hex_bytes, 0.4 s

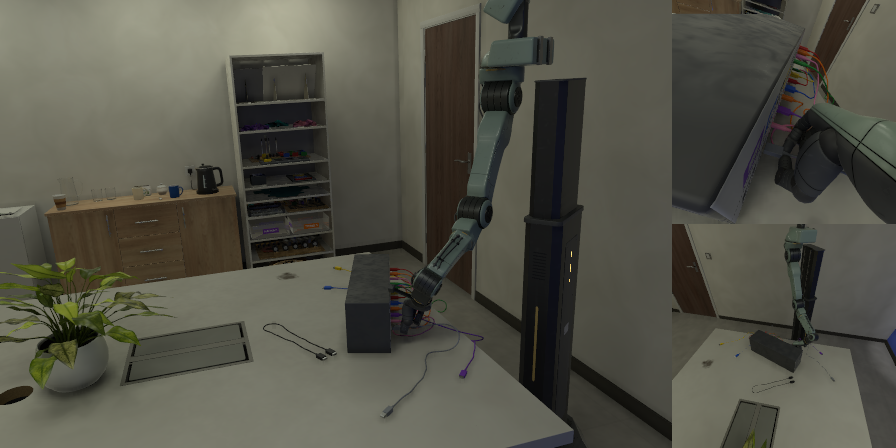R 179 791 1540, -31 95 1, 22 6 97, 0, tips 21 46 129, 25 68 130, 8 54 76, -14 51 67. Base. Camera 1574, -1 26 97, 100 5 0

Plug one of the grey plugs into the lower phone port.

83A7EE817800800800FEE800800800800800800800800800800800800800800800
